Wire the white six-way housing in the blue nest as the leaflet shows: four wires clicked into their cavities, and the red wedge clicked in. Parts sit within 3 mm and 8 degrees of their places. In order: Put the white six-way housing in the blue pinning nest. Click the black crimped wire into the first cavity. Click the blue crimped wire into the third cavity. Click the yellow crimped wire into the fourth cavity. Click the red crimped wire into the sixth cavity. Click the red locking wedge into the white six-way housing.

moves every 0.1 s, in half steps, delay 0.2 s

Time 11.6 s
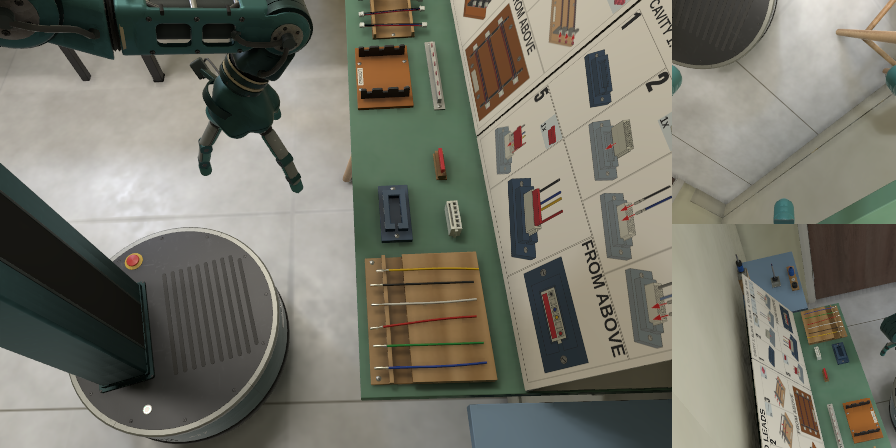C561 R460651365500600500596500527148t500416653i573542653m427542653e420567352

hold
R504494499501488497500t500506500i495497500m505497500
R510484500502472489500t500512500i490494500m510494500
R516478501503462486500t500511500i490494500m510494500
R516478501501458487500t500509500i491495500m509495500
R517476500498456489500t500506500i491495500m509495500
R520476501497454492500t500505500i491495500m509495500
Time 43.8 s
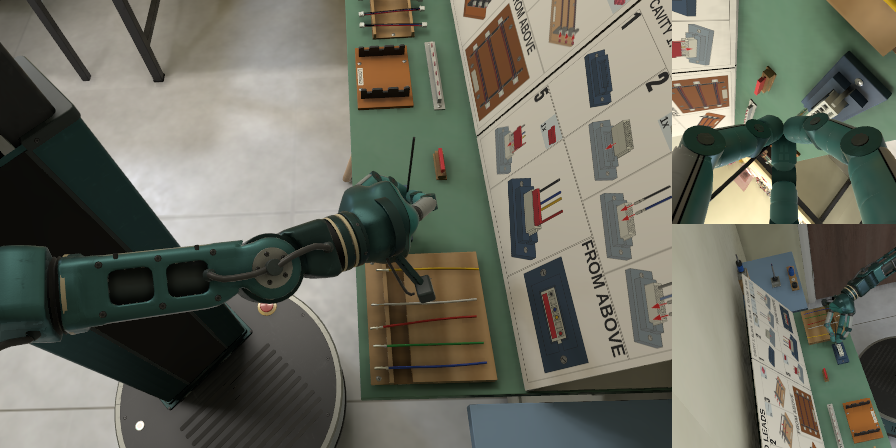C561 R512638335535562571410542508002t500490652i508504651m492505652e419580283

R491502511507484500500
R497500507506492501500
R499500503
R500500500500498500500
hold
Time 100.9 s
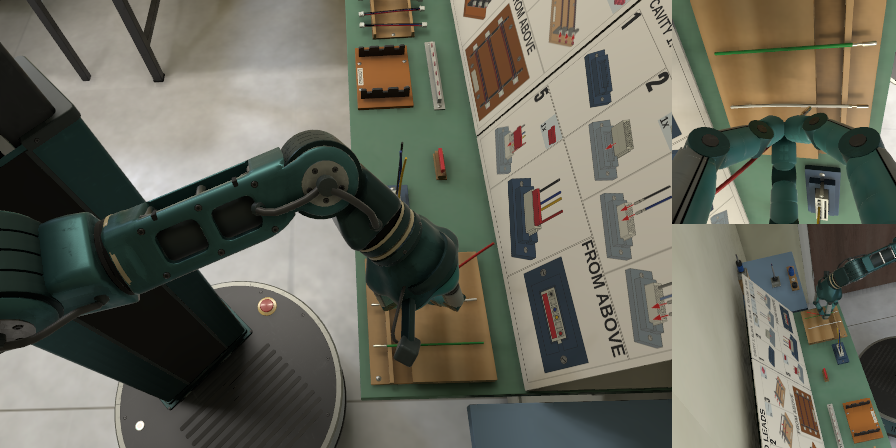C561 R519637303528596506420520556002t500492653i508504652m491505653e427581284

R510490518507480471500
R507490522508480473500
R504492524510478476500
R500494524510476479500
R495496525511476480500
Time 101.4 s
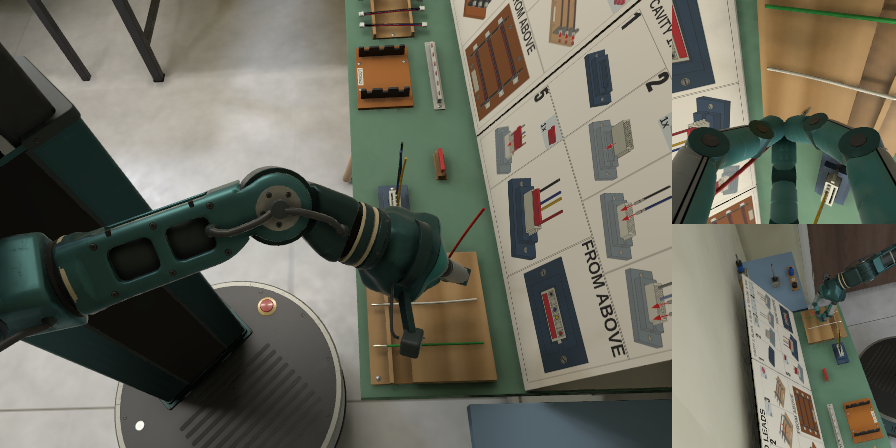C561 R522634309549585520418538543002t500492653i508504652m491505653e419580280

R490498528514474481500
R488498528515474483500
R483498529515474487500
R483500529518472490500
R482500527517472493500
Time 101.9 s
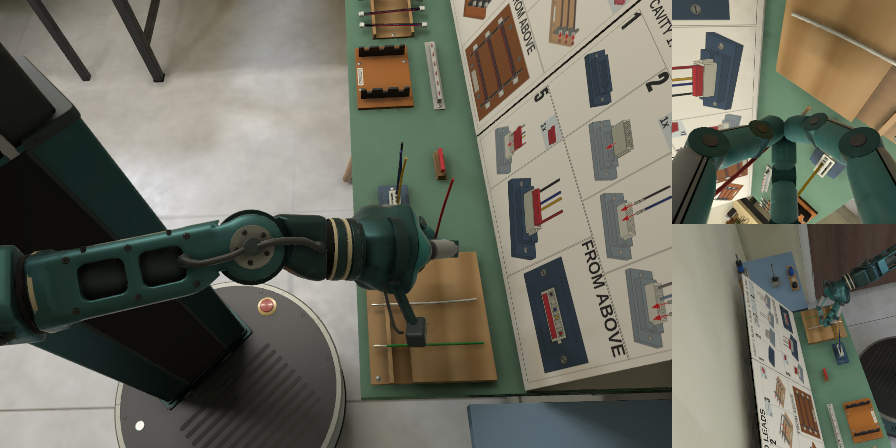C561 R519633317555572542416547528002t500492653i508504652m491505653e413578281

R482500527518472498500
R482502527517470500500
R482502527517468503500
R484500526516470506500
R488502521513474505500
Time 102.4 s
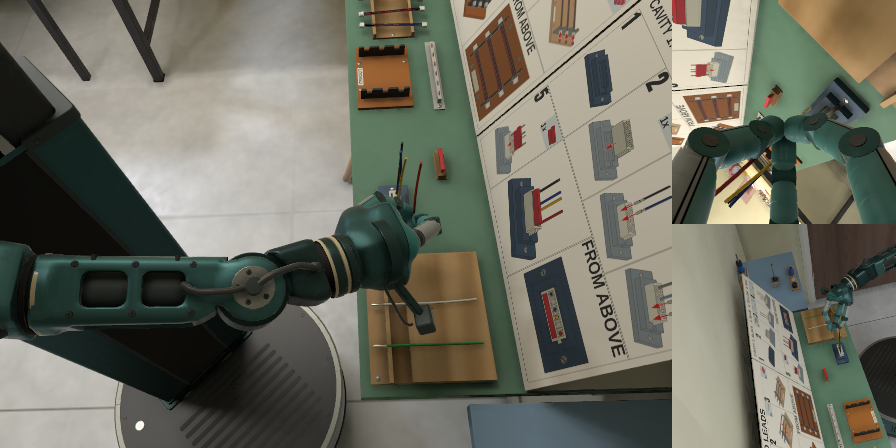C561 R514633325541562567412545512002t500492653i508504652m491505653e414579286

R491502516509478506500
R494500509506484505500
R496500505504492502500
hold
hold
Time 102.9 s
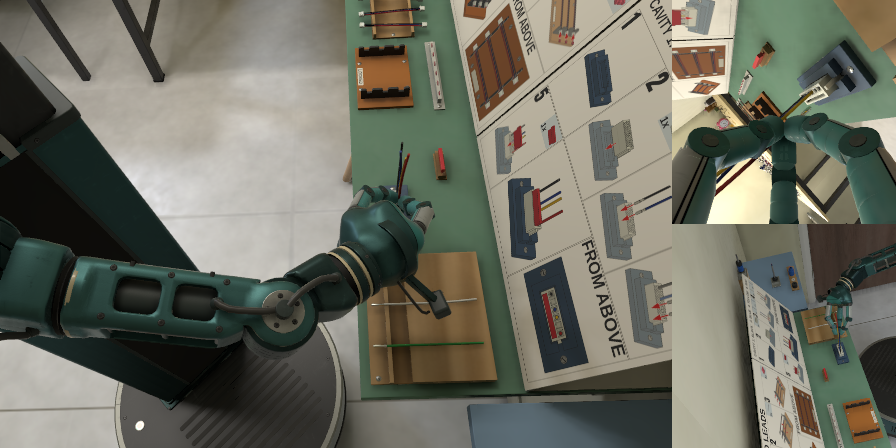C561 R511634329526558577409541500002t500492653i508504652m491505653e420580288

hold
R502508503
R505518507
R506522508
R507522507
R505516507
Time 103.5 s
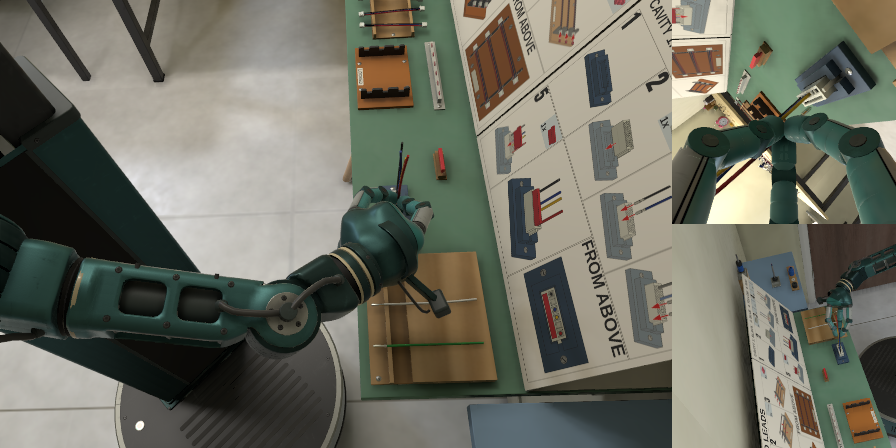C561 R511636330526558578409541500002t500492653i508504652m491505653e422580287

R502508503
R502504503
hold
R501504502
R500504500
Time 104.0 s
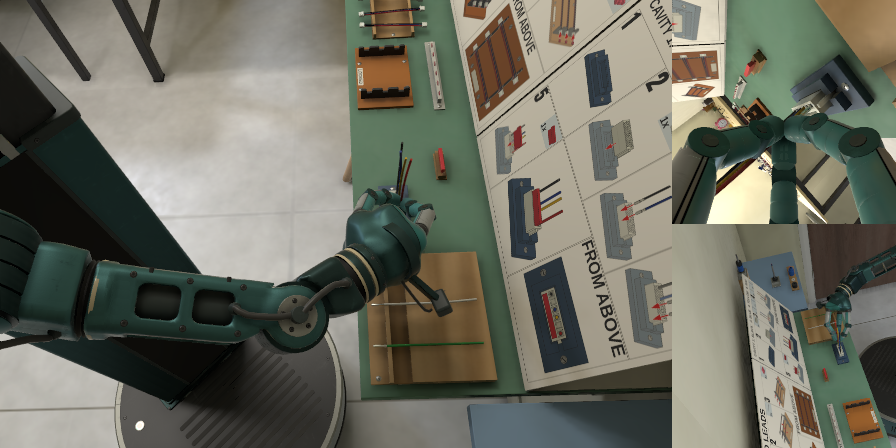C561 R512639332526558578409541500002t500492653i508504652m491505653e424581287

hold
hold
R498504501
R500510500
R500512500
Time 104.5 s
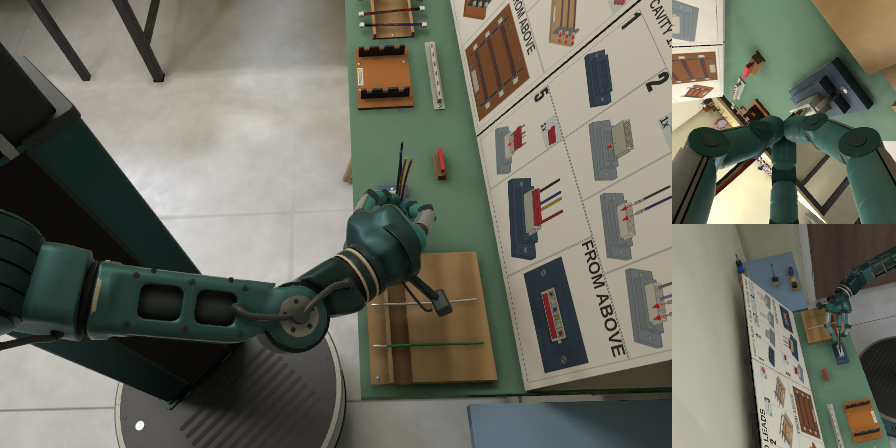C561 R512640332526558578409541500002t500492653i508504652m491505653e424581287

R500510500t500502499m503498498
R500506500t500501500i499500500m501499500
Rt500499500i501500500m499500500
Rt500499500i501501500m499501500
Rt500498500i502501500m498501500
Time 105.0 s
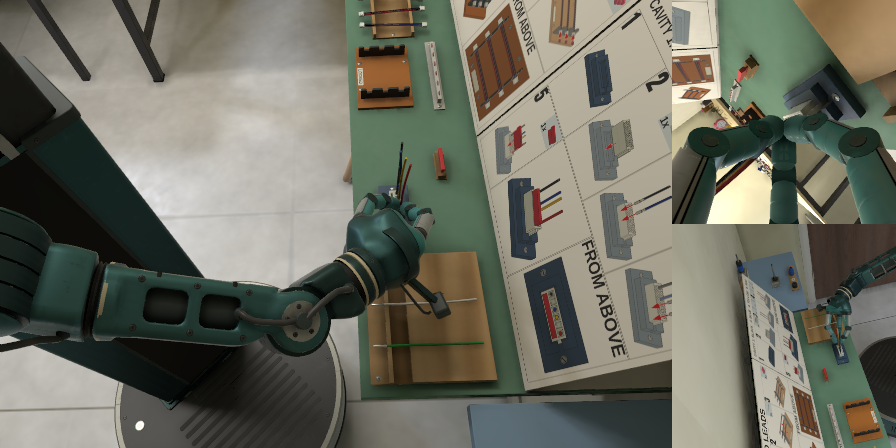C561 R512642332526558578409541500003t500491653i508504652m491505654e425581287

Rt500497500i503502500m498501500
Rt500494500i505503500m495503500
Rt500494499m496502499
hold
hold
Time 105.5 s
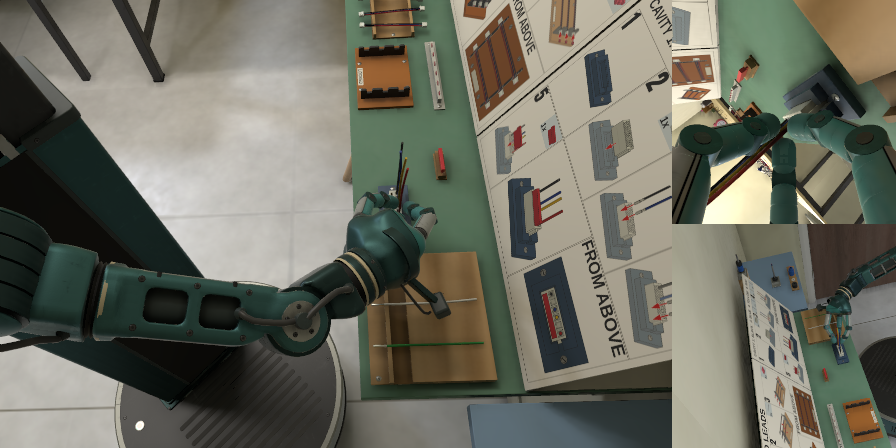C561 R512642332526558578409541500013t500485653i512507652m487508653e425581287

R500500500501500502500
R499500503502502511500
R499498503506504520500
R501496502509506523500i501500500
R501496502507508524500
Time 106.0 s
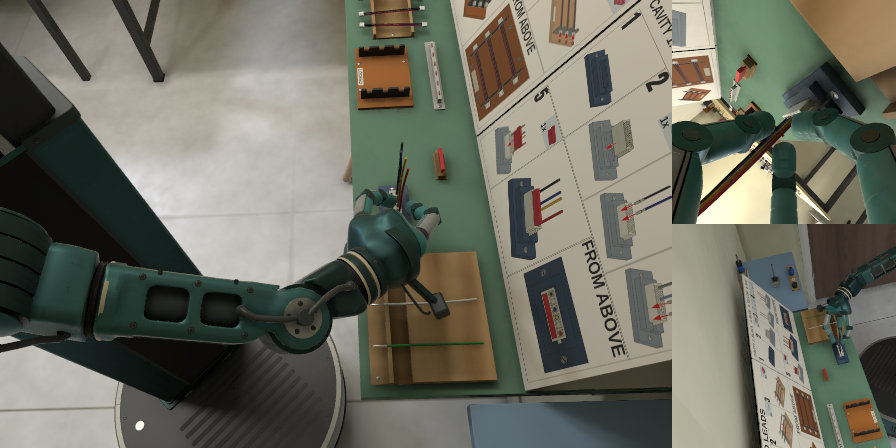C561 R512642332522558579406534502016t500483652i513508652m485508652e426581287

R499496503507506524500
R499498503507506524500
R501498502506504520500
R501498502505504514500
hold
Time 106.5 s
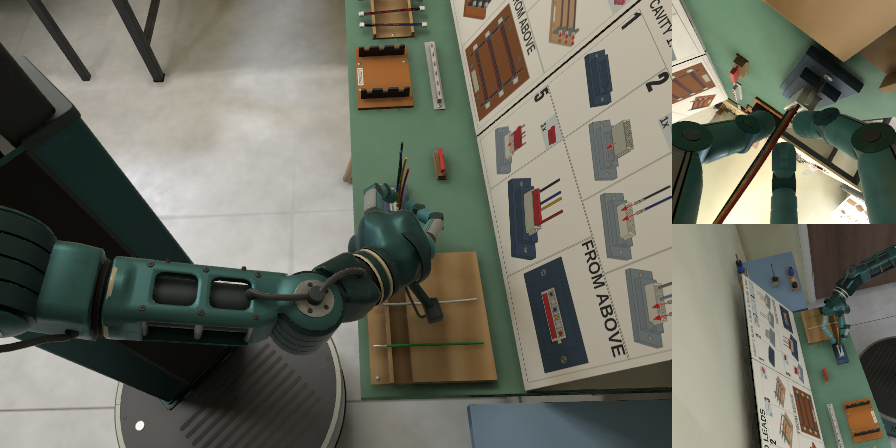C561 R512641333514556582401512509017t500483652i514508652m485508652e427581287

R497500499499500503500
hold
R500500500500500500500
hold
hold
Rt500502500i498499500m502499500
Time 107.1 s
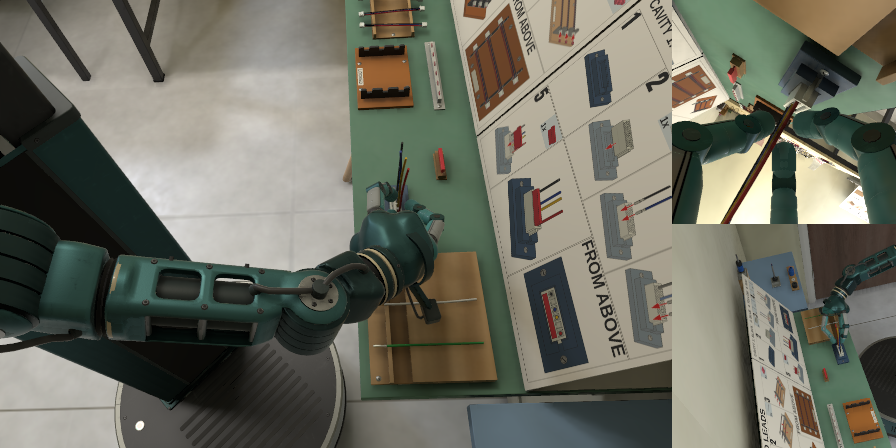C561 R512641333514556582401509510017t500483652i514508652m485508652e427581287

Rt500504500i496498500m504498500
Rt500504500
Rt500504500i496498500m504497500
Rt500504500i496498500m505497500
Rt500504500i496498500
Rt500505500i496498500m505497500
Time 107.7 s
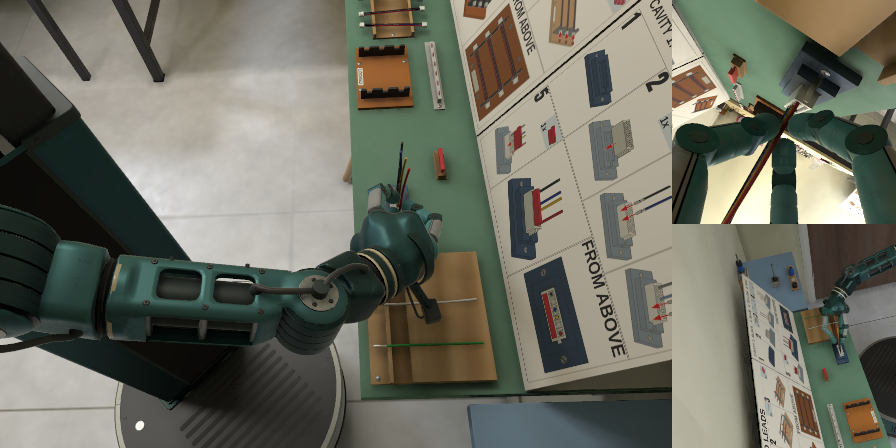C561 R512641333514556582401509510007t500488652i510506652m490506653e427581287

Rt500503498i495497497m505497497
Rt500513493i484491490m517490489
Rt500521487i474485481m526485480
Rt500524485i472484478m528484477
R500504500t500523486
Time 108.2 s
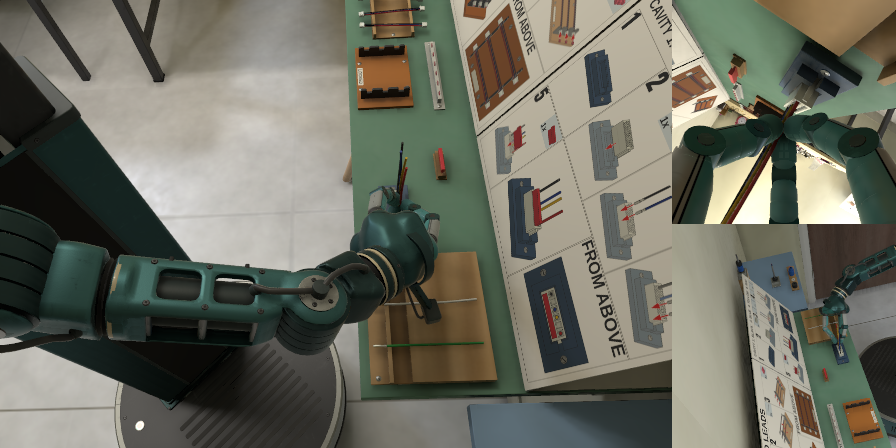C561 R512641333513556582401509510000t500490652i507504652m494504652e427581287

R500508500i474485479m527485478
R500512500
R500516500
R500520500
R500522500
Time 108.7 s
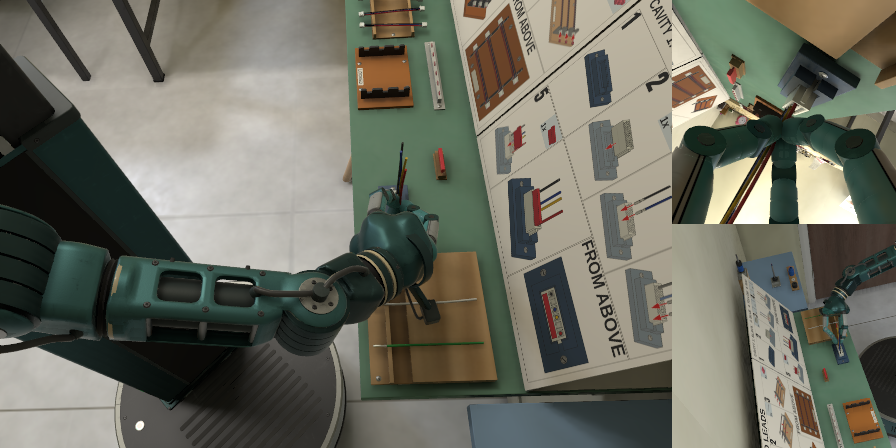C561 R512642333514555582401509510000t500491652i505503651m494503652e428581287

R500520500
hold
hold
R502508499t500512494i487492492m515492491
R502502499t500501500i499500500m501500500
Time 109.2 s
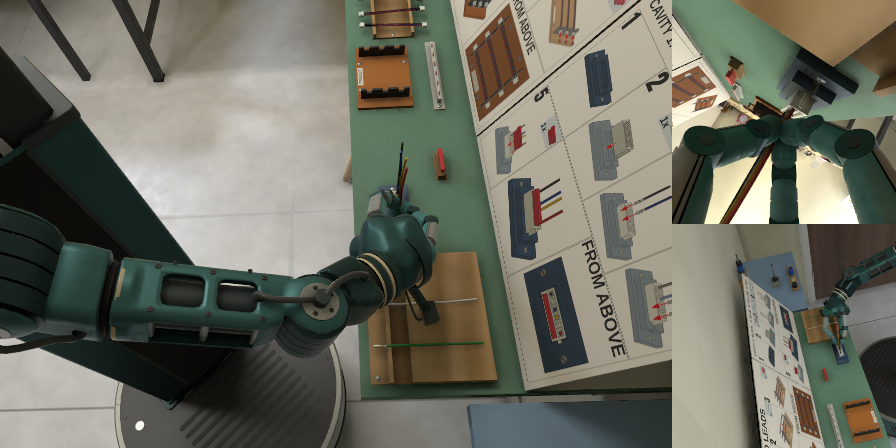C561 R512643333514554583401509511000t500490652i504503651m494503652e429581287

R500502500t500499500i501500500m499500500
R500502500t500499499i501501499m499501499
Rt500498499i502501499m499501499
R500500500t500498499i502501500m499501499
R500496500t500496500i504502500m498501500
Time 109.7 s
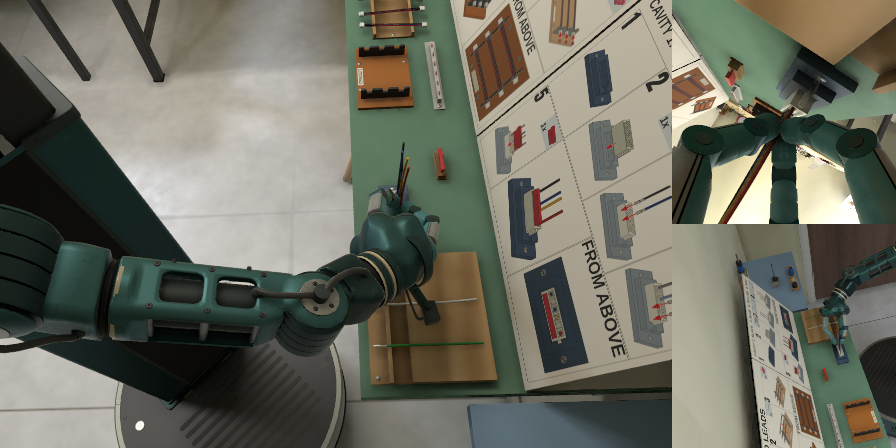C561 R512642333513556582401509510003t500488653i506504651m492505653e428581287

R500494500t500497500m498501500
R500494500t500499500i503502501m497502500
R500494500t500501500i503502501
hold
Ri502501501
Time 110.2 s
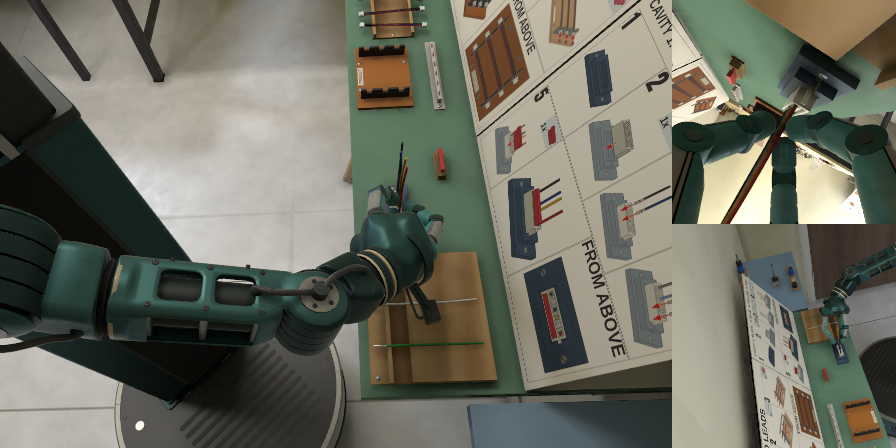C561 R512641333514556582401509510010t500484652i510506651m489506652e427581287

hold
hold
R497496475501508497500
R496492455501518494500
R500490461501530494500
R506490477500538493500
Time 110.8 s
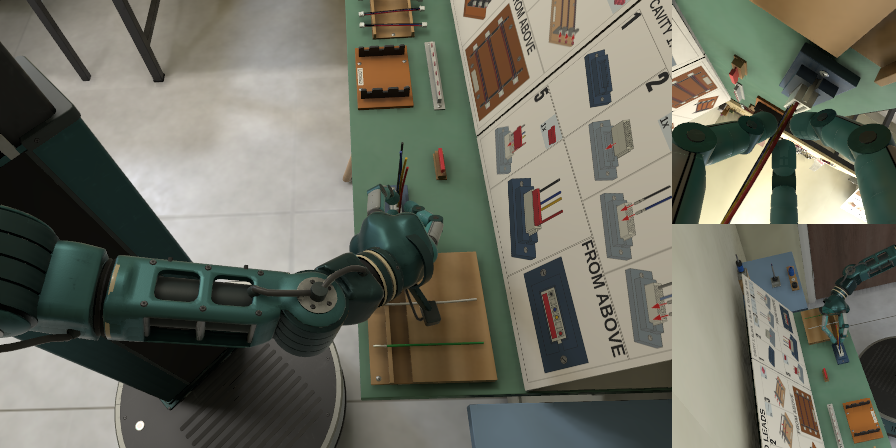C561 R511641329518556581402510515012t500485652i512507652m488507652e424581288

R509492484498540494500
R510492483498538497500
R511492485499534498500
R511492485498530501500
R511490485499530503500
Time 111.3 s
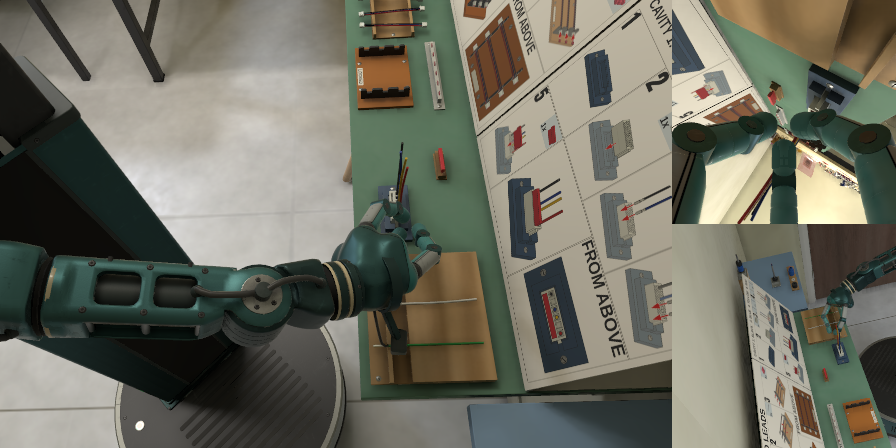C561 R514638322546555570413515546012t500485652i512507652m488507652e413579284

R514488485499530506500
R517490486498532508500
R517492486500534510500
R519492489502534513500
R522492493502534518500
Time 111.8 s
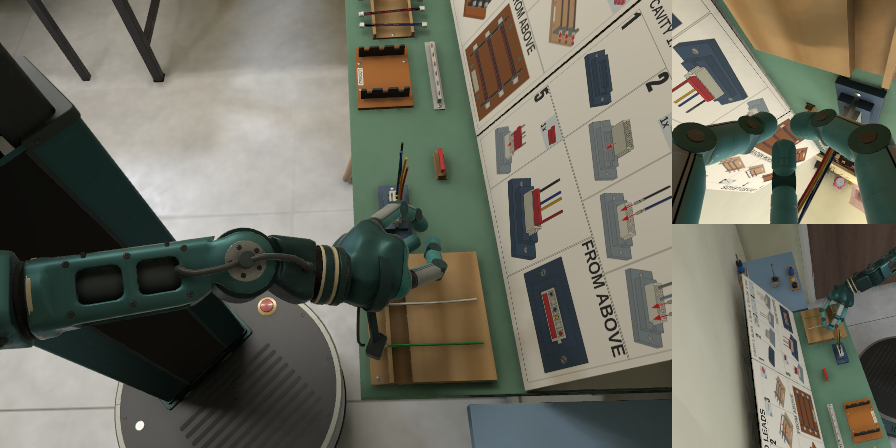C561 R518636318561558553429511569012t500485652i512507652m488507652e414578279

R524494496504534519500
R524496500504536524500
R525496505506536527500
R525498507509534530500
R523500509508532533500
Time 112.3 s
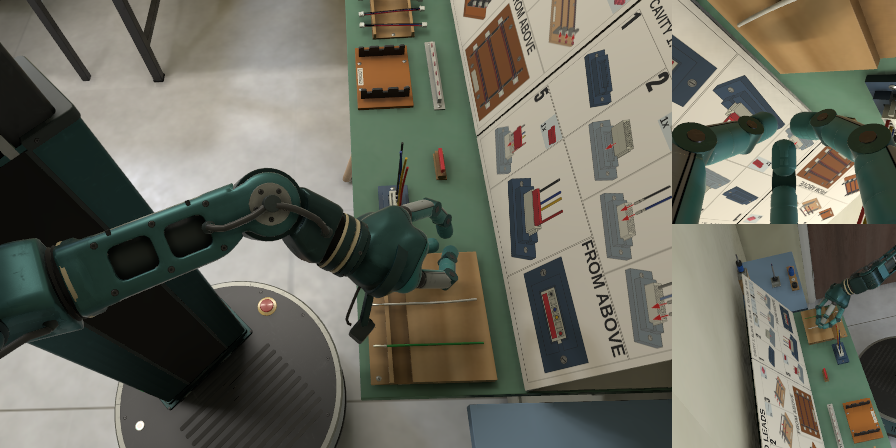C561 R525634316564568535455497589012t500485652i512507652m488507652e425581281

R521500510508532536500
R521500510509530538500
R521500510507528539500
R518500509507524542500
R517500508505522543500t500497500i503502500m497502500
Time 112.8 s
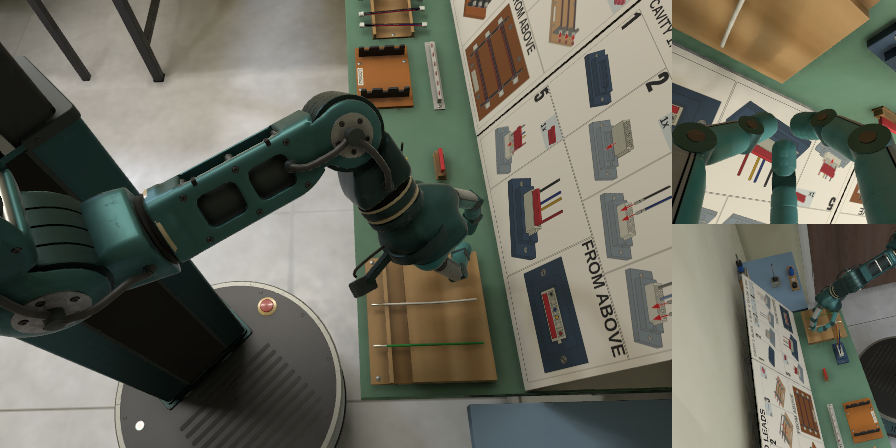C561 R530635319548584524487480597012t500485652i512507652m488507652e444581292

R517498508501518543500t500492500i508504500m492505500
R516498506499516544500t500486500i512507500m488507500
R515500504499516544500t500483500i515509500m485509500
R515500507498518540500t500486500i513508501m487508501
R519500524499526527500
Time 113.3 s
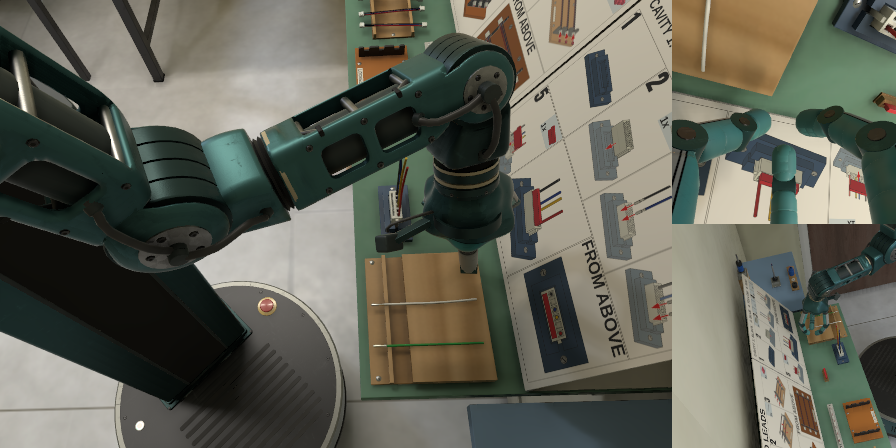C561 R533635321515597520514478596032t500475653i520512652m480512652e469573301

R523500540501538512500
R523502547499544503500i502501500
R521502549500544500500
R517504554501544497500
R512504557501546497500
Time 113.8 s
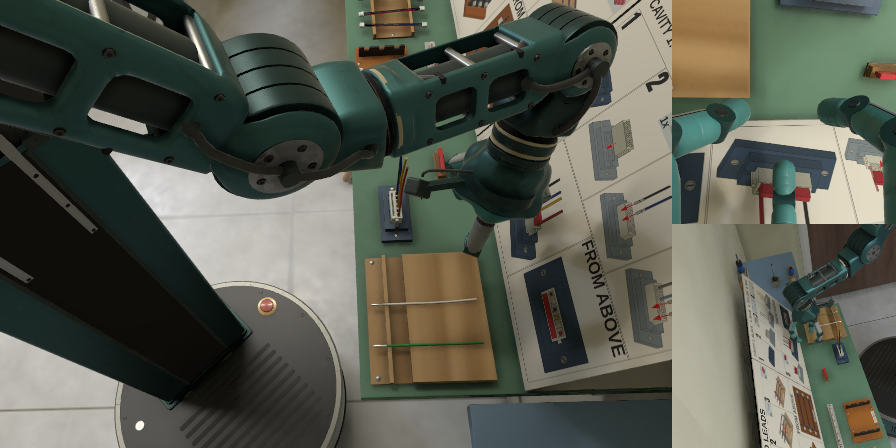C561 R539636329505598517547482586056t500464653i531518653m469518653e486561310

R504504558499548498500
R496506558499548498500
R489506551502544496500
R486506546504542495500
R476510546502542496500
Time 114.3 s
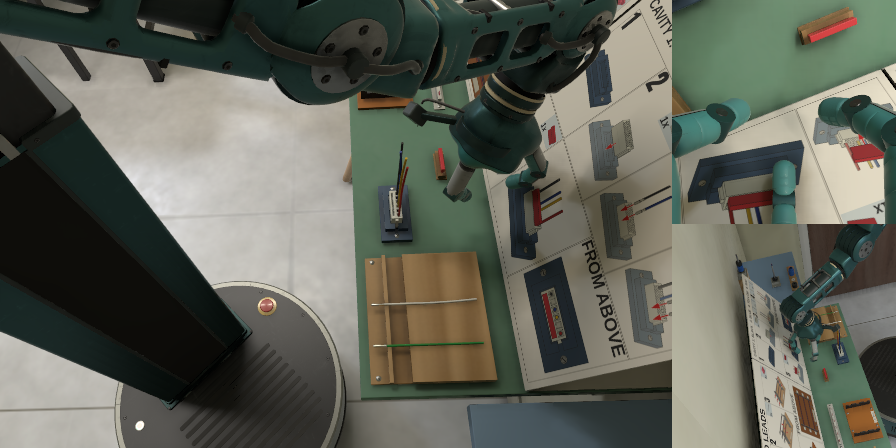C561 R540637345514598513579481558056t500464653i532518653m469518653e493550319

R470510545502544499500
R463512535499544503500
R464514525498540504500
R464514518497536502500
R466512511498530501500
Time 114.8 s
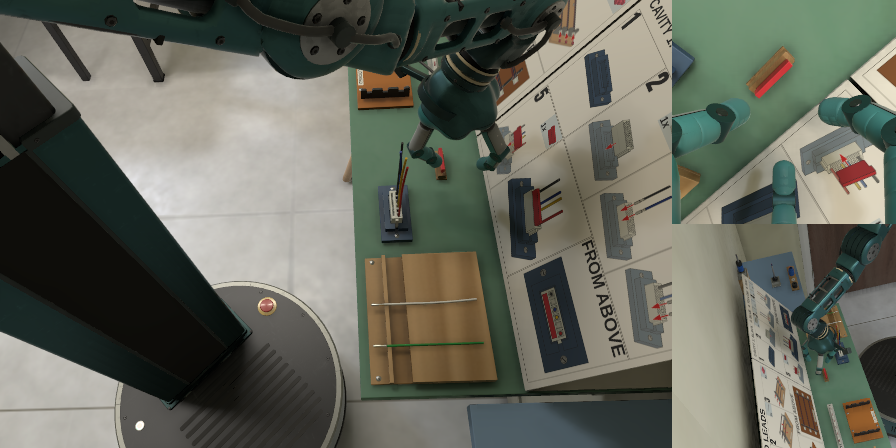C561 R533640356519598505596480522056t500464653i532518653m469518653e488552323

R475508505500520500500
R485504503500512500500
hold
hold
hold
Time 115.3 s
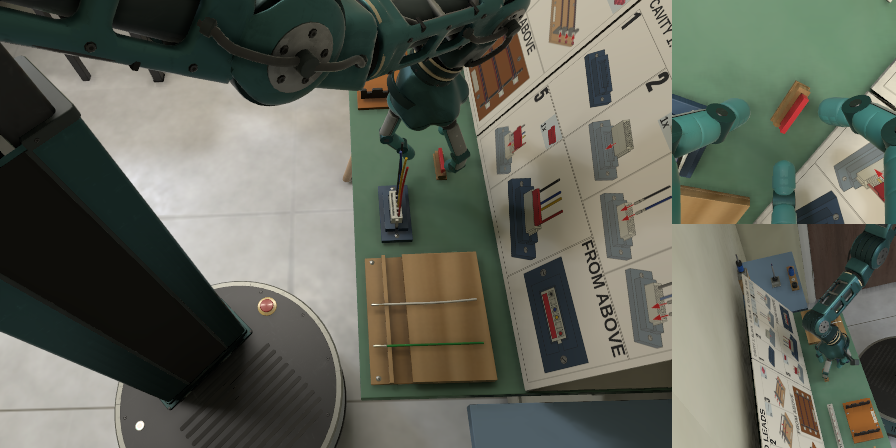C561 R526642358519598500598481502056t500464653i532518653m469518653e483557322

R500504500
R500512500e499514498
R500520500e498526497
R500520500e498524497
Re499510498
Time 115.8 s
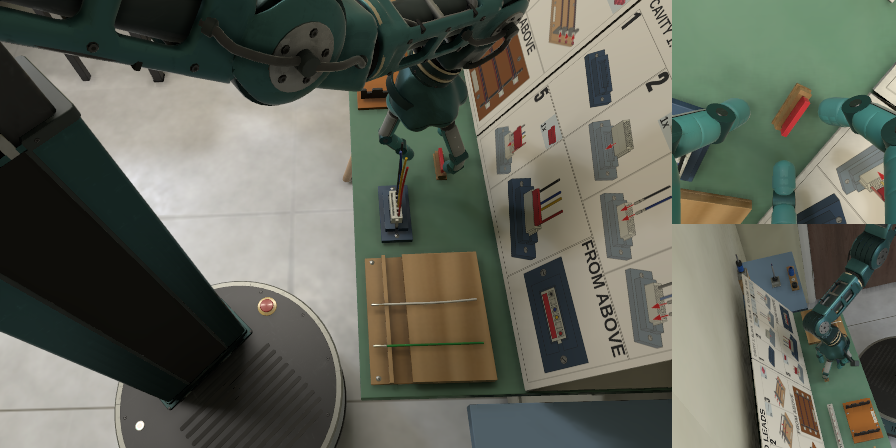C561 R526644358519598500598481502056t500464653i532518653m469518653e483560322

hold
hold
hold
hold
R498508501503500501500
R499518503
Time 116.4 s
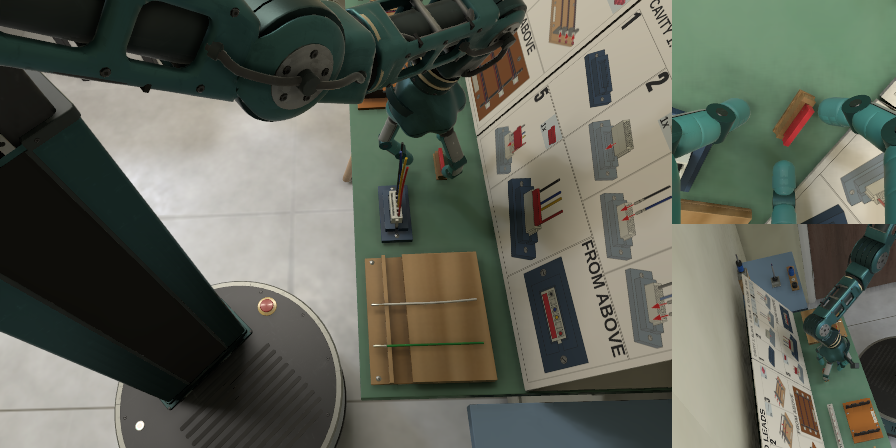C561 R526646358519598500598481502056t500464653i532518653m469518653e483561322

R501520502
R500518500
hold
hold
R500500500
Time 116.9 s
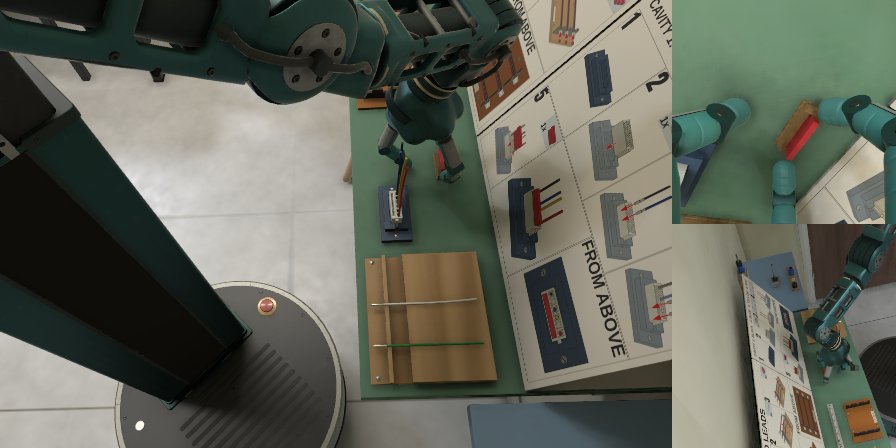C561 R526650359519598501598481501056t500464653i532518653m469518653e486558324

hold
R500500500t500505500i495497500m505497500
hold
Rt500505500i495497500m505497500
Ri497498499m503498499
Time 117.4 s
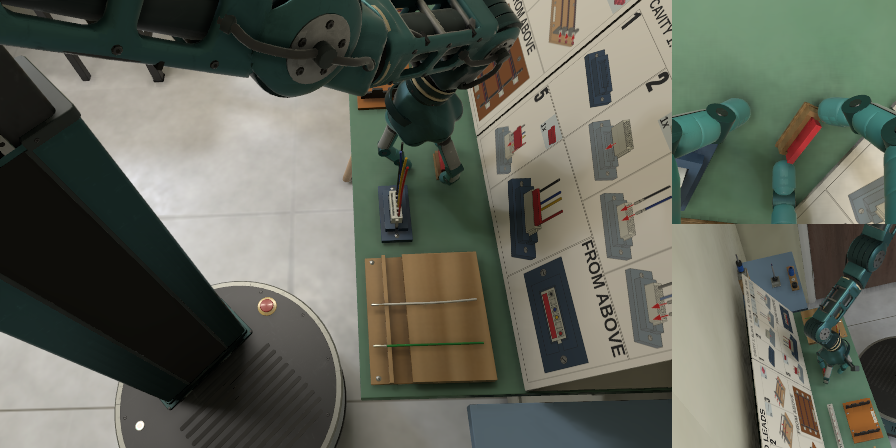C561 R526650359519598501598481501052t500466653i530517653m471517653e486557324

Rt500505498i493496497m507496497
Ri493496497m507496497
Rt500505498i492495497m508495497
Rt500503500
Ri493496498
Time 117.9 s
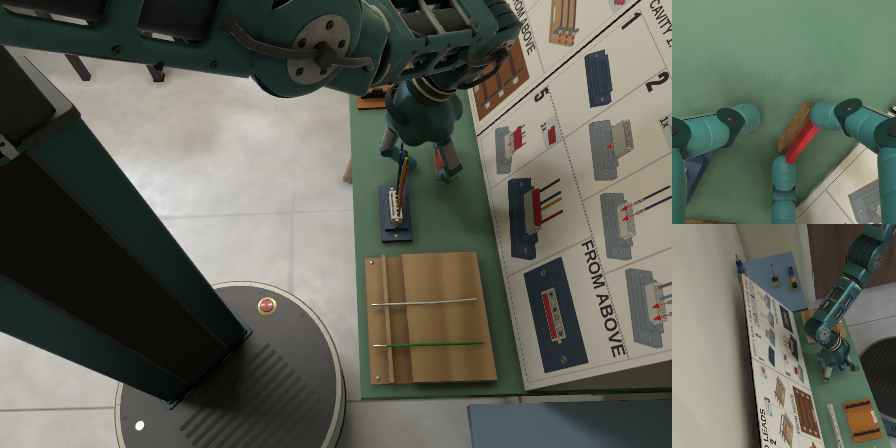C561 R526650359519598501598481501042t500473651i526515652m474515652e486557324

hold
Rt500495502i499500501m501499501
R500496500e505486504
R500484500t500496501e505474504
R500470500i497499499m502499499e501468502
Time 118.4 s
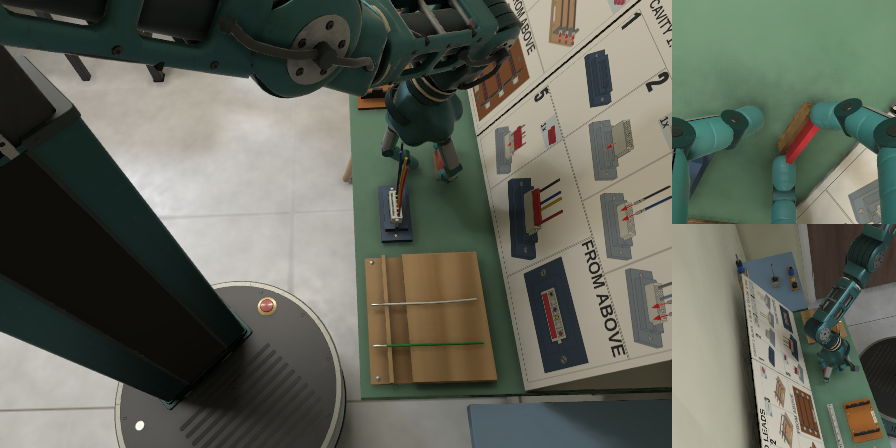C561 R526650359519598501598481501044t500472652i527516653m473516653e486556325

R499468498m503498499e500468500
R499478498i497498499e500476500
Ri497498499m503498499e501492502
hold
Ri496498499
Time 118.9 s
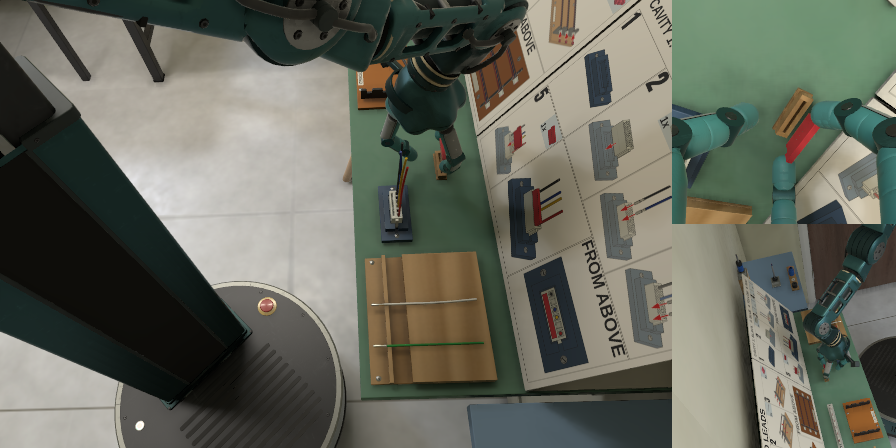C561 R526644358519598501598481501044t500471652i527515653m473515653e487550325

Rm504498498
hold
R492498503499500498500i495497499
R476496507499500496500
R462496509500500493500i495497498m504497499
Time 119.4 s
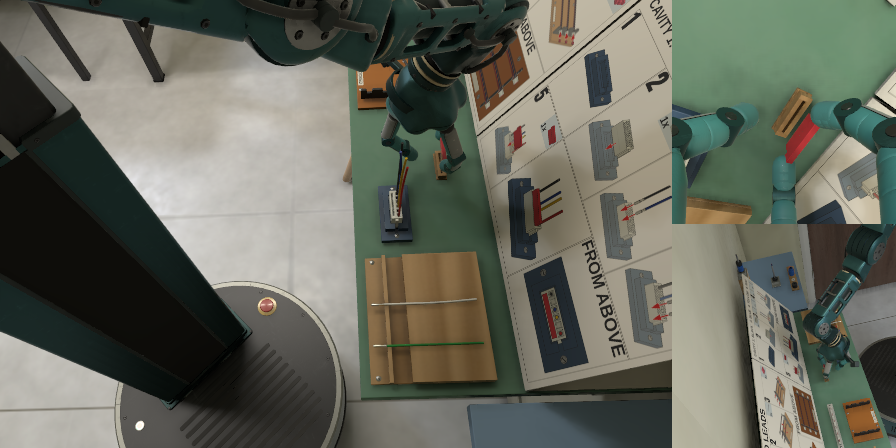C561 R526644359520598501598480501044t500471652i527515653m474515652e485551324

R458494509500500490500
R458494509500500490500i495497498m505497499
R455496509499500491500
R435498501499500488500m506497498
R419498485501500487500
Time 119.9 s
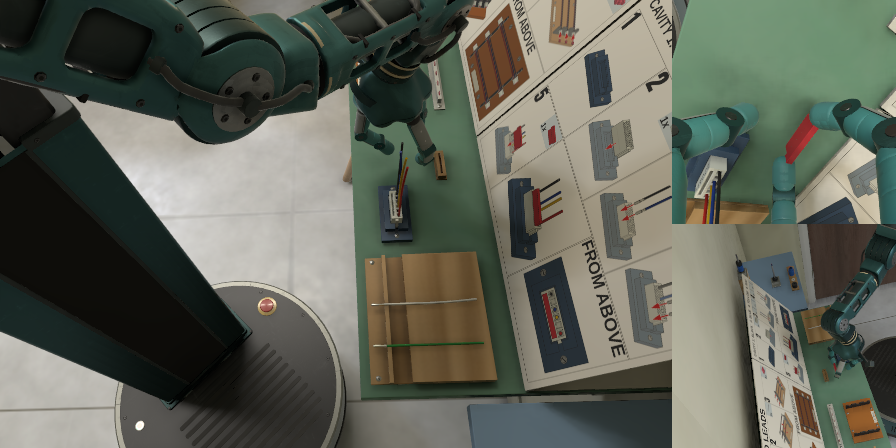C561 R515642361527596500596473502044t500471652i526515653m473516653e469565318

R438500448m506496498
R471502418501500497500i495497498
R498502409501500502500m507496498
R512502419499500506500
R519502443498500508500
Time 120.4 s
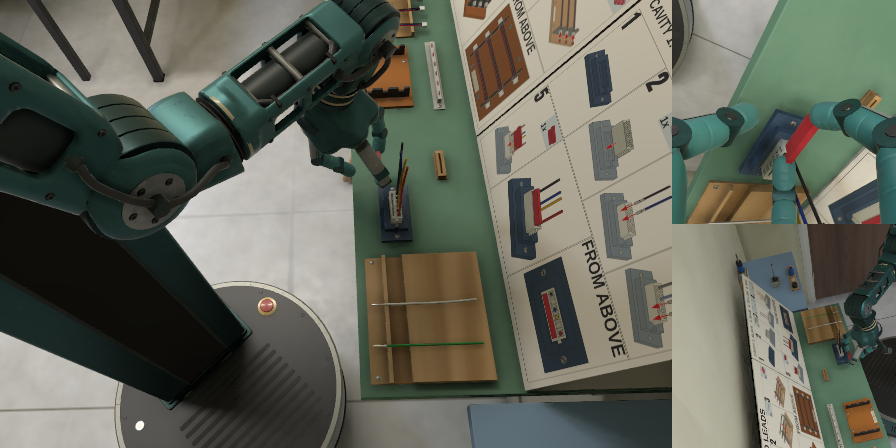C561 R503642347533594501594467501044t500471652i526515652m474515653e452576302

R520502469498500508500m507496498
R514500488i494496498
hold
Ri493496498
Rm507496498
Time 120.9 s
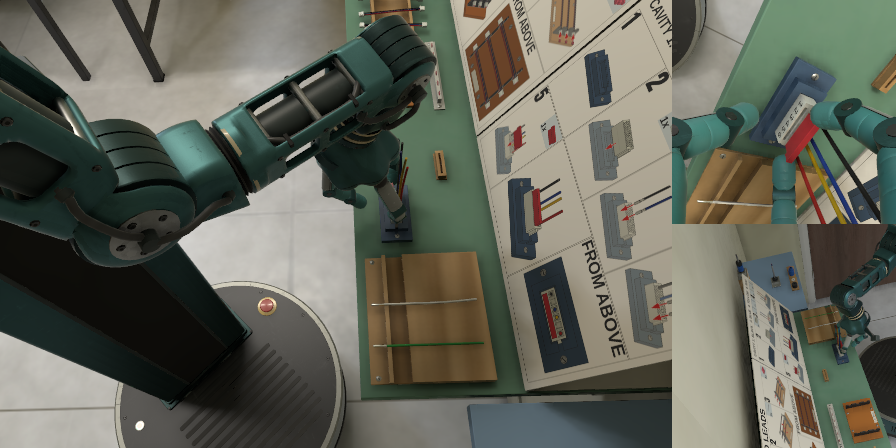C561 R506643338528596501596472502043t500471652i526515653m474515653e453576300

hold
hold
R498504501501500497500i492496498
R496508501500498493500
R497508499
R500506500
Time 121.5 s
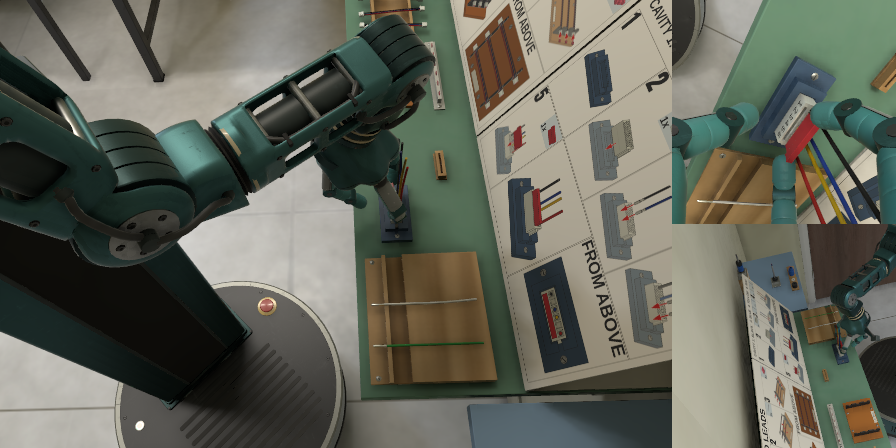C561 R506643338529596501596471502043t500471652i526515653m474515653e452576299

hold
R500504500i492495497m508495497
R500506500
R500506500
hold
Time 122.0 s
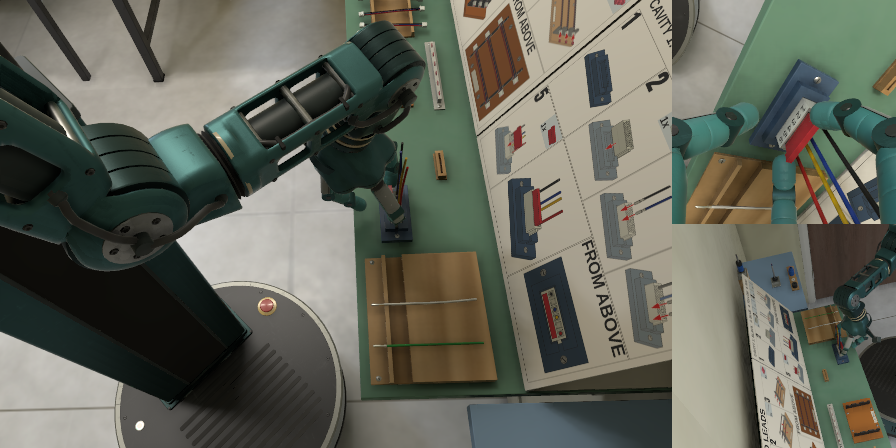C561 R506645338531595501595469502043t500471652i526515653m474515653e452576299

Ri491495497
hold
hold
R502502499
R503504501
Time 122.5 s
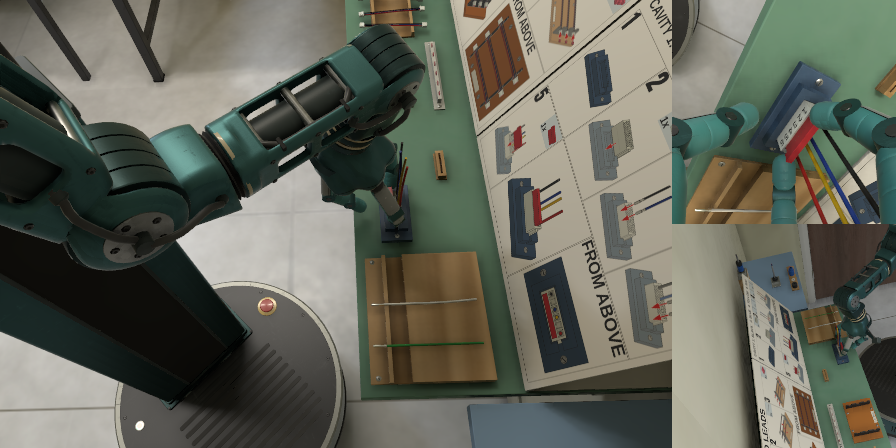C561 R506645338531595501595469502043t500471652i526515653m474515653e452576300

R503504501
R503504501m509495497
Ri491495497
hold
Ri490494497
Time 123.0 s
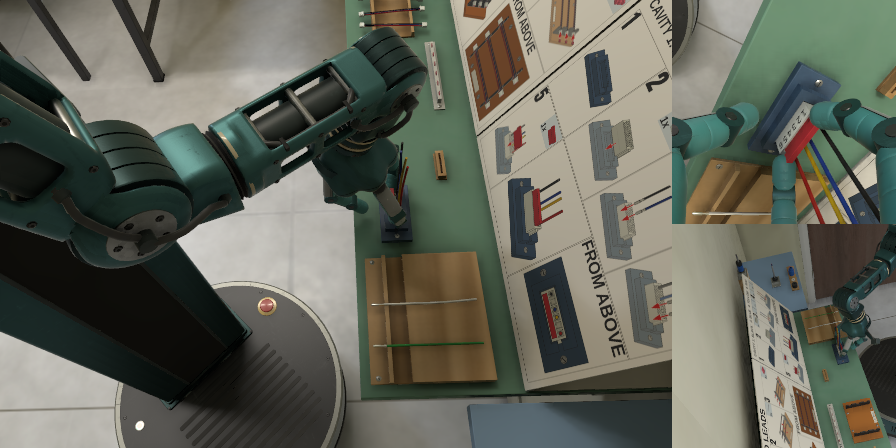C561 R507646338531595501595469502043t500471652i526515653m474515653e453576300

hold
Rt500497500i493496497m506496497
R497502499t500492500i498499497m501499497
Ri500500497m500500498
R497500499i501500498m499500498
R497500499i501501499m499501499
R497500499i502501500m498501500
